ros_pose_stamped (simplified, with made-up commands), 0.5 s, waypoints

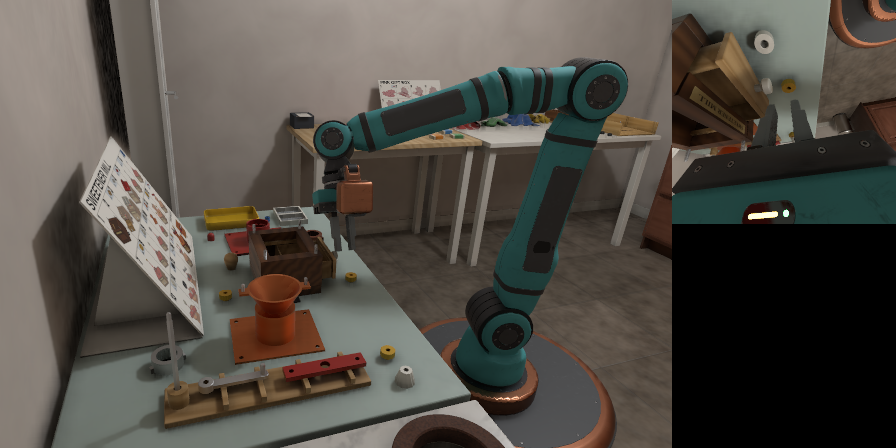R 480 -105 76, 11 46 -88, -98 19 -2, 20. Base. Camera 957 650 506, -47 -79 -39, -87 50 4
pose: {position: {x: 0.4798, y: -0.1052, z: 0.0764}, orientation: {x: -0.618, y: 0.748, z: 0.147, w: 0.193}}
gripper: {position: 0.0202}
base: {forward: 0.0000, left: 0.0000, turn_left: 0.000}

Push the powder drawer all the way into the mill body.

pose: {position: {x: 0.5096, y: -0.1112, z: 0.0639}, orientation: {x: -0.618, y: 0.748, z: 0.147, w: 0.193}}
